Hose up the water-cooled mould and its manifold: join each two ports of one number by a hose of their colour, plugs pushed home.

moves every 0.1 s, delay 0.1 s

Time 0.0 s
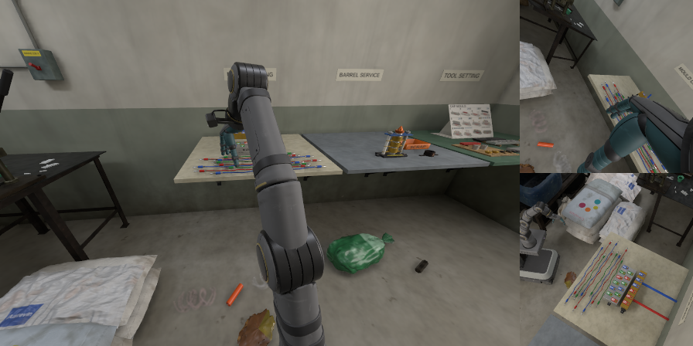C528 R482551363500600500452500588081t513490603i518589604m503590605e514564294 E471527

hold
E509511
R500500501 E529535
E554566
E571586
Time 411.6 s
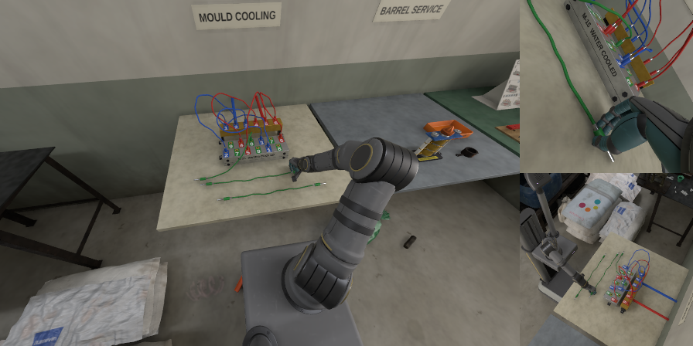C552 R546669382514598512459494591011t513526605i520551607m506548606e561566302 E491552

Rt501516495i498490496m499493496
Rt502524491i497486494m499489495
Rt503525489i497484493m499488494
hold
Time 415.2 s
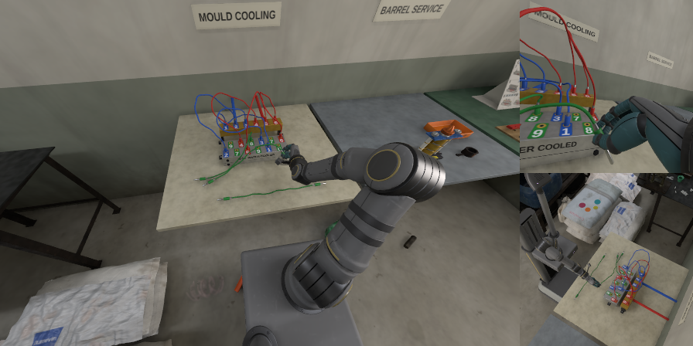C552 R530642387457570558549464580008t514528605i520550606m506546605e563562293 E491552

R488497506508509520500
R488498507509508520500
R489499508509507520500
R490500510510507520500
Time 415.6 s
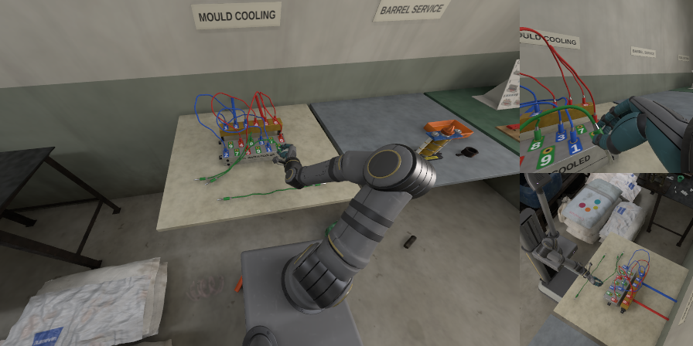C552 R526641389449552569565470570008t514528605i520550606m506546605e567567298 E491552

R490500512510507520500
R490501516510507520500
R489502528509506518500
R489504541507505515500
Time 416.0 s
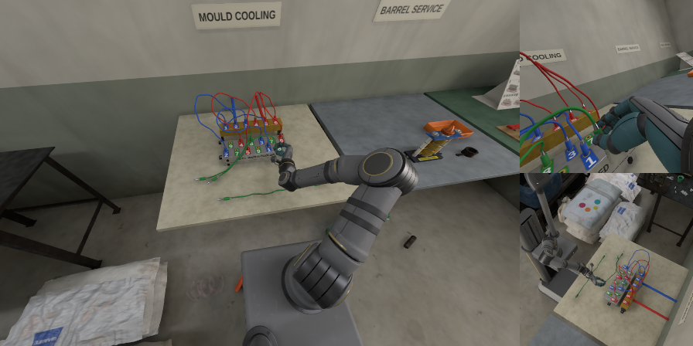C552 R522640394445530578576479562008t514528605i520550606m506546605e571577305 E491552

R490506554505503510500t500519493i499491497
R491507559t501521492i499490497e486533527
R493508555t501523490i498489496m498490495e486528522
R495508544t502525488i497488495m498489494e487523517
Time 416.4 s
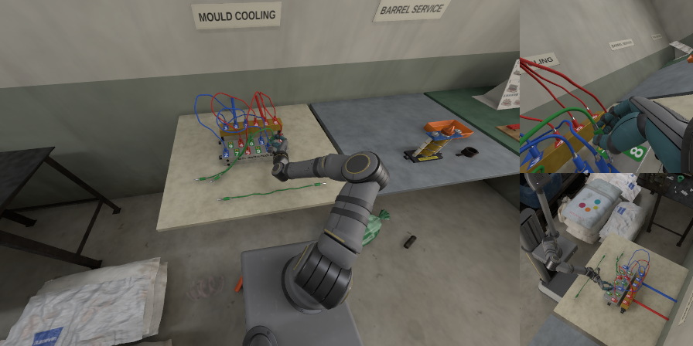C552 R519641412445519581580485558007t513528604i521549606m506547605e569589315 E491552

R497506528499500499500t503525489
R498503514
Rt503521491i498490496m501491495
R500500502t502518493i499492497m501493496
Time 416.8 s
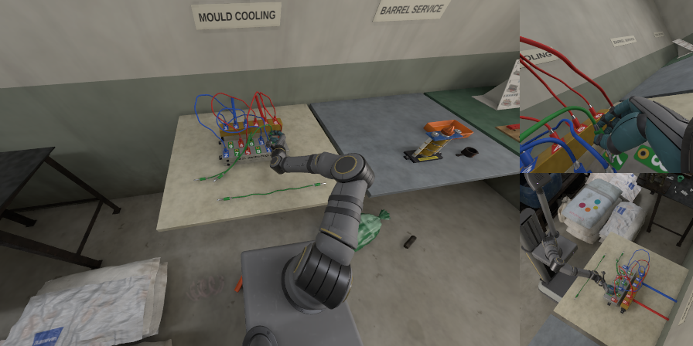C552 R518643421445520581580485558007t512529604i520549606m503547605e565595320 E491552

hold
Rm500491496
R499500501t503517494
R499500502
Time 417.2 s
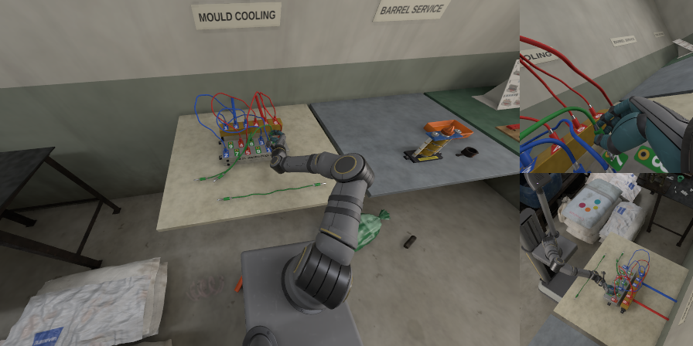C552 R518643421445520581580485558007t512529604i522549606m505548605e565595320 E491552

R499500507501500499500
R500500513501500497500
R501501518501500496500
R501501518501500496500
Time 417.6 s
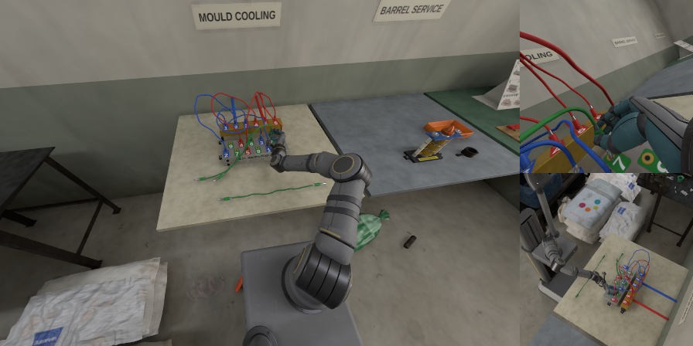C552 R518643423446520581580483558007t512529604i522549606m505548605e564596320 E491552

R501503513
R500503507
R499505503
R499506501t504518493
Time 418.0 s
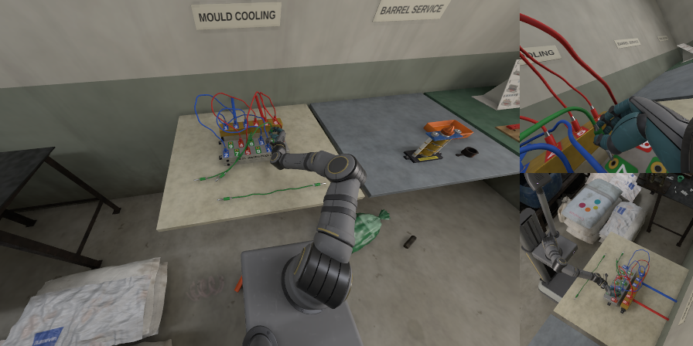C552 R519644427446521582579480558007t512529604i522549606m505548605e562598322 E491552

R500506501
R500506501
hold
hold
